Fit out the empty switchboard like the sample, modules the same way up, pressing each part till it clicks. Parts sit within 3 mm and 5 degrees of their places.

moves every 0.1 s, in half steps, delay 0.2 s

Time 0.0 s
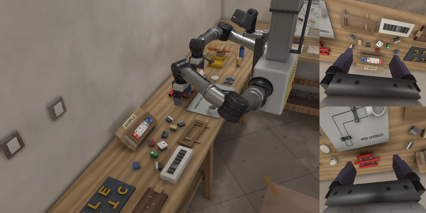C537 R539737644500600500450500413094e588701708 L512719550500600500450500413094e561686486

hold
R500498500 L500498500
R500492500e500492500 L500492500e500492500
R500486500e500484500 L500486500e500484500
R500478500e500478500 L500478500e500478500
R500472500e500472500 L500472500e500472500
R500464500e500464500 L500464500e500464500
R500458500e500458500 L500458500e500458500
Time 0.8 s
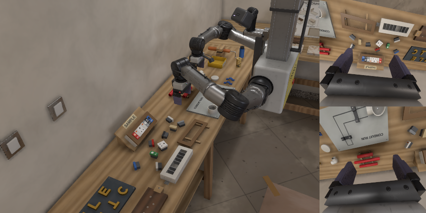C537 R539734644500600500450500413094e588699708 L512716550500600500450500413094e561683486

R500452500e500456500 L500452500e500454500
R500446500e501450498 L500446500e501450503
R500448500e501452498 L500448500e501452503
R500456500e500456500 L500456500e500456500
R500458500e500458500 L500458500e500456500
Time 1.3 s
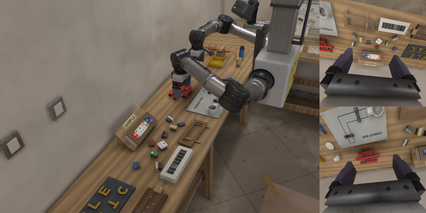C537 R539723644500600500450500413094e588687708 L512704550500600500450500413094e561672486

R500456500e500456500 L500458500e500456500
R500456500e500456500 L500456500e500456500
R500456500e500456500 L500456500e500456500
R500458500e500458500 L500458500e500458500
R500460500e500460500 L500460500e500460500
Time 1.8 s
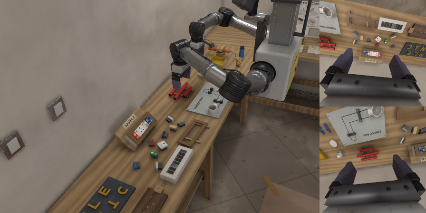C537 R539711644500600500450500413094e588676708 L512692550500600500450500413094e561660486

R500462500e500460500 L500462500e498460499
R500458500e500456500 L500458500e498458499
R500454500e500454500 L500454500e500454500
R500454500e500456500 L500454500e500454500
R500454500e500456500 L500454500e500454500
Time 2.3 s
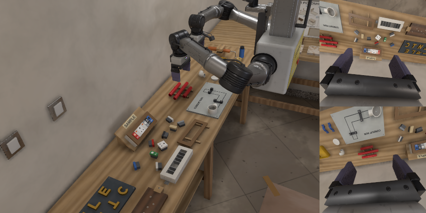C537 R539700644500600500450500413094e588665708 L512681550500600500450500413094e561649486

R500456500e500456500 L500456500e500456500
R500454500e500454500 L500454500e500456500
R500458500e500456500 L500456500e500456500
R500454500e500454500 L500456500e500454500
R500454500e500454500 L500456500e500454500
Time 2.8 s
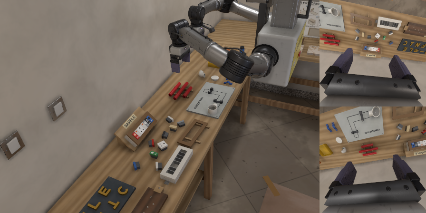C537 R539688644500600500450500413094e588653708 L512669550500600500450500413094e561637486

R500452500e500454500 L500452500e500454500
R500458500e500456500 L500456500e500456500
R500458500e500456500 L500458500e500456500
R500456500e500456500 L500458500e500456500
R500456500e500456500 L500456500e500456500
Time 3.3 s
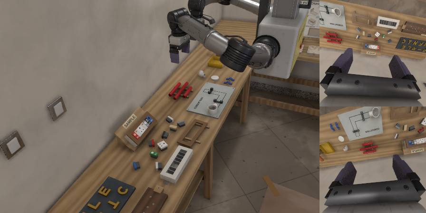C537 R539676644500600500450500413094e588641708 L512657550500600500450500413094e561625486

R500456500e500456500 L500454500e500456500
R500456500e500456500 L500456500e500456500
R500456500e500456500 L500458500e500458500
R500458500e500458500 L500458500e500458500
R500458500e500458500 L500456500e500458500
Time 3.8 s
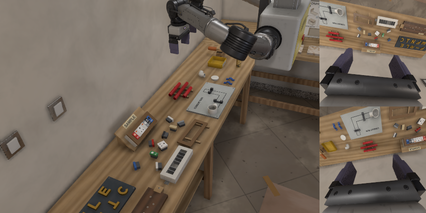C537 R539664644500600500450500413094e588629708 L512646550500600500450500413094e561614486

R500458500e500458500 L500458500e500458500
R500458500e500458500 L500460500e500458500
R500460500e500460500 L500460500e500458500
R500464500e499462502 L500464500e498462499
R500470500e499464502 L500470500e496466498
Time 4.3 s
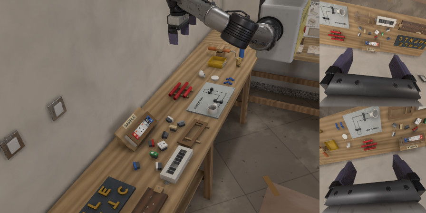C537 R539653644500600500450500413094e588618708 L512635550500600500450500413094e561603486

R500478500e499472502 L500478500e498474499
R500486500e500482500 L500484500e500482500
R500494500 L500492500
R500496500
hold
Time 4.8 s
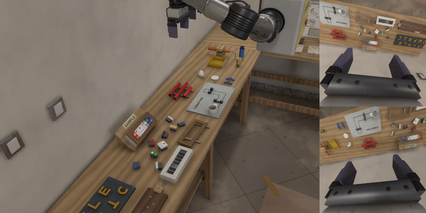C537 R539646644500600500450500413094e588610708 L512628550500600500450500413094e561595486

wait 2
B500501499
B500508492
B499518481
B499531468
B498542457
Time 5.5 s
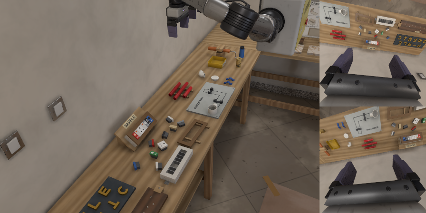C537 R539646644500600500450500414094e589610708 L511628550500600500450500414094e560595486

B496552448
B493558441
B490564435
B487566432
B483566432
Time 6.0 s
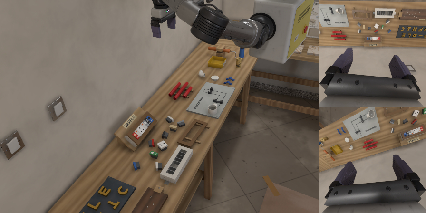C537 R536646640500600500437500423094e596610695 L494628552500600500437500423094e532595481

B481562434
B480557438
B480548446
B481540454
B484530465
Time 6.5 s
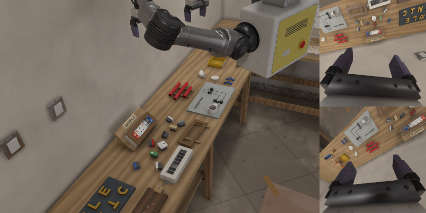C537 R536646631500600500420500440094e607610670 L474627556500600500420500440094e494595478

B489519477
B495509489
hold
hold
hold
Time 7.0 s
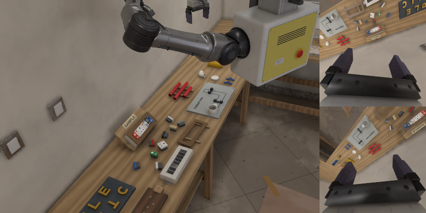C537 R539646625500600500414500450094e613610657 L468628558500600500414500450094e479595478

hold
hold
L502528498500500500462
L504558496
L508584494
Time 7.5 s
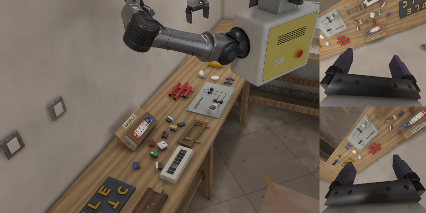C537 R539646626500600500414500450094e613610657 L468628558500600500414500450094e479595478

L508596494
L508604492
L510608492
L510608492
L510608492
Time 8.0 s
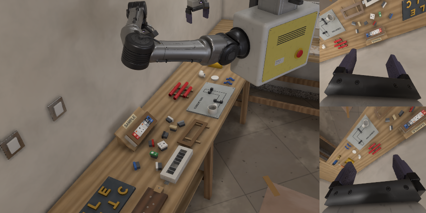C537 R539646625500600500414500450094e613610657 L470652556500600500414500450072e474610475

L507606490500498500500
L507608490
L509608490
L510608492
L510608491
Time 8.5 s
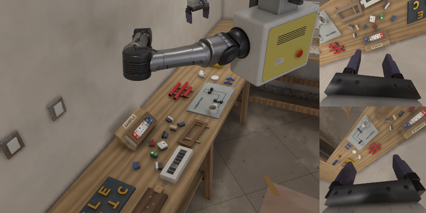C537 R539646625500600500414500450094e613610657 L472680554500600500414500449056e472620473

L510608492
L510606492
L507606490
L508608492
L510608492
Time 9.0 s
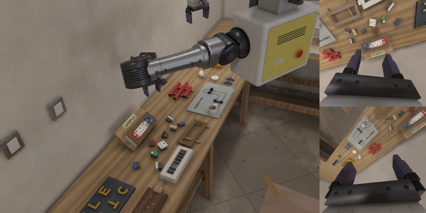C537 R539646626500600500414500450094e613610657 L475709551500600500414500449056e470631475

L510608492
L508606492500498502500
L508608492
L510608492
L510608492
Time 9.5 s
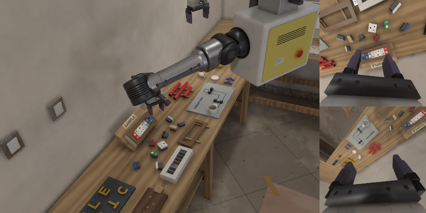C537 R539646625500600500414500450094e613610657 L477737549500600500414500448056e470651477

L508606492
L508606492
L508604494500498500500
L506594496
L504582496
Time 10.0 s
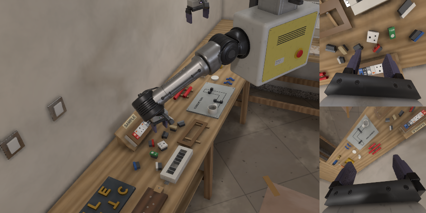C537 R539646625500600500414500450094e613610657 L479766547500600500415500448056e476672479

L502566496
L502550498
L500528500
hold
hold
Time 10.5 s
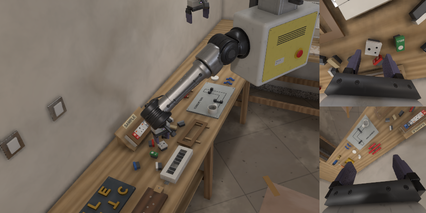C537 R539646626500600500414500450094e613610657 L480784546500600500415500447056e482686482

hold
L500522500
L500546500
L502550500
L500538500
L498520500
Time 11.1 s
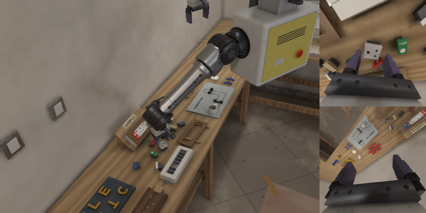C537 R539646625500600500414500450094e613610657 L480789546500600500415500447056e484690484

hold
hold
L500500500500500500477
hold
hold
hold
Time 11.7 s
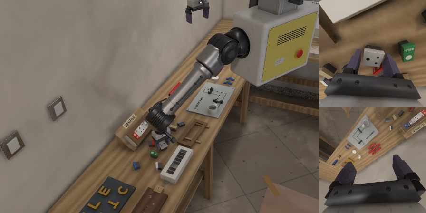C537 R539646626500600500414500450094e613610657 L480794546500600500415500447056e486693486

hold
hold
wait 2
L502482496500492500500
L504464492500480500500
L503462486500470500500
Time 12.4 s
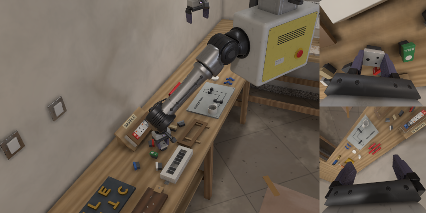C537 R539646626500600500414500450094e613610657 L480794546500600500415500447044e486693486

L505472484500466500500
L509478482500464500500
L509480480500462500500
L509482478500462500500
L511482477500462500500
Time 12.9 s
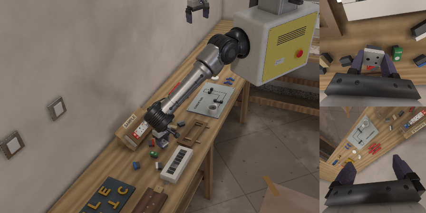C537 R539646626500600500414500450094e613610657 L481786543500600500431500427045e485688480

L513484475500464500500
L511486473500462500500
L513488471500462500500
L513488471500462500500
L513490471500464500500
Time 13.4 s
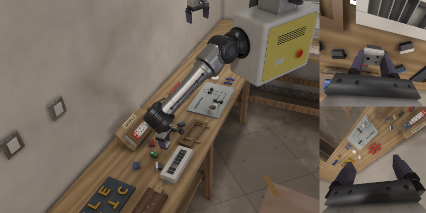C537 R539646626500600500414500450094e613610657 L484782536500600500460500408044e486684474

L514490469500464500500
L514492467500462500500
L512492467500462500500
L512494469500462500500
L514496469500462500500
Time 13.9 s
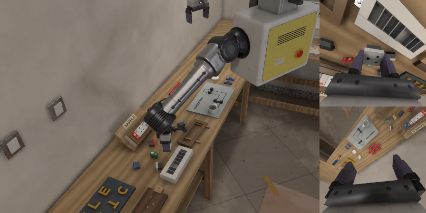C537 R539646626500600500414500450094e613610657 L487779528500600500493500400044e487679467

L514498469500462500500e505484482
L514498469500464500500
L513498471500464500500
L513498471500462500500
L513500471500462500500
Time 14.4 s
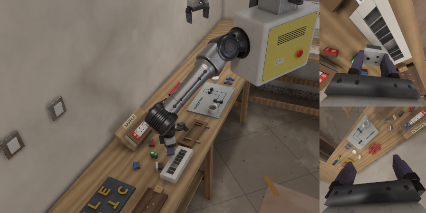C537 R539646626500600500414500450094e613610657 L491778520500600500527500404044e489675462

L513502471500462500500
L511502475500462500500
L511502477500462500500
L509502480500464500500
L509504480500464500500
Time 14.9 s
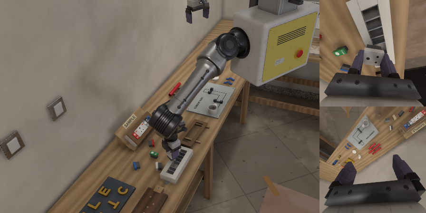C537 R539646625500600500414500450094e613610657 L494778513500600500559500419044e493674456

L507504484500462500500
L507506486500462500500
L505510490500468500500
L505514490500476500500e520514493
L502510496500486500500
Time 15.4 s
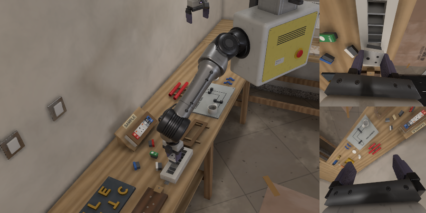C537 R539646626500600500414500450094e613610657 L496779508500600500582500443044e501675451

L500504498
hold
hold
L498506500
L498512500500502502500
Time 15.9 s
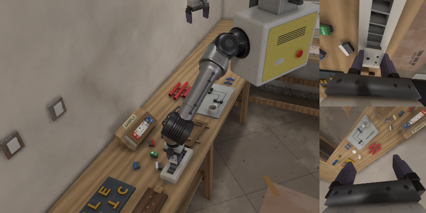C537 R539646626500600500414500450094e613610657 L497781507500600500589500453044e503677450

L498514500
L500516500
L500516500
L500514500
L500508500
